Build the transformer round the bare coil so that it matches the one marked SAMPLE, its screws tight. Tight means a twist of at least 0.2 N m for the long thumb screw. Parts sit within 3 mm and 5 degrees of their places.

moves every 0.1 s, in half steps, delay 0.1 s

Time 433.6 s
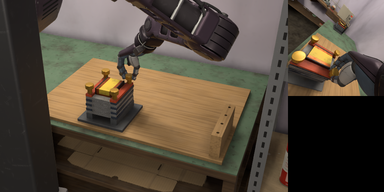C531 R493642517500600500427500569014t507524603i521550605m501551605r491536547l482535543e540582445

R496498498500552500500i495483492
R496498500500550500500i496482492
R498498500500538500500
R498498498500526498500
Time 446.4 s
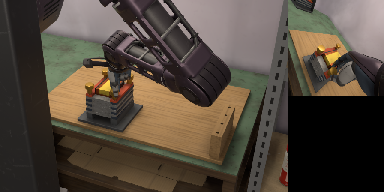C531 R484642495499600500495500600015t511524604i520553606m505550604r492536547l482535543e532593422

hold
hold
R490500497498522500500
R490500499498542500500
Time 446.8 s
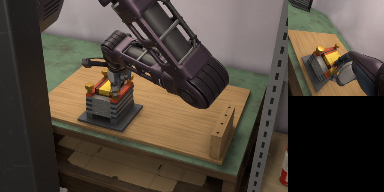C531 R484642494499600500498500600015t513524604i520553606m504550604r492536547l482535543e530595421

R490500499498550498500
R490500499500550498500e433540486
R490500499500532500500e449528487
hold
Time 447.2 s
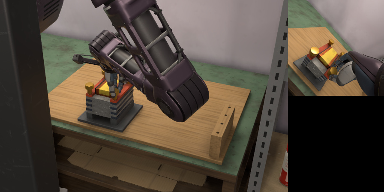C531 R484642494500600500529500596015t513524604i520553606m504550604r492536547l482535543e521601419

hold
hold
R490498501t506519494i498486496m500494498
R490496501t499500500i500499500m500499500e486506493
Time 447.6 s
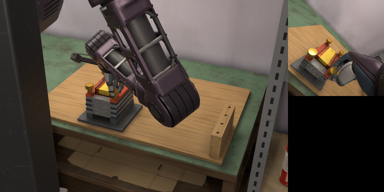C531 R484642494500600500534500594015t512524604i520553606m504550604r492536547l482535543e518602418

R490494501t500498500i500502500m500502500e482506491
R490494499t501496500i499504500m500504500e482506491
R492494500t501491499i500510499m501510499r500500501l500500501e482506491
R496494500t501491500i500510499m501512499r500498505l501498502e477508489
